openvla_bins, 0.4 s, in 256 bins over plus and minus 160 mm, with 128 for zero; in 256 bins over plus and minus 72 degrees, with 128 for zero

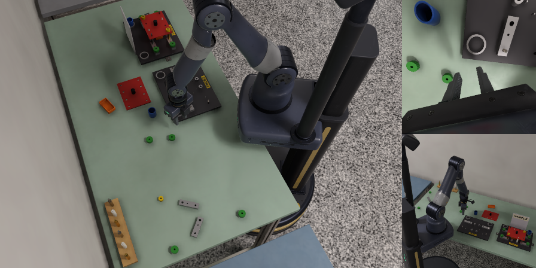R -82 -61 1479, 0 49 87, 69 -63 35, 33. Base. Camera 2134, -1 -50 -87

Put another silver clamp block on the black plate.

138 194 92 128 121 116 77 128 128 128
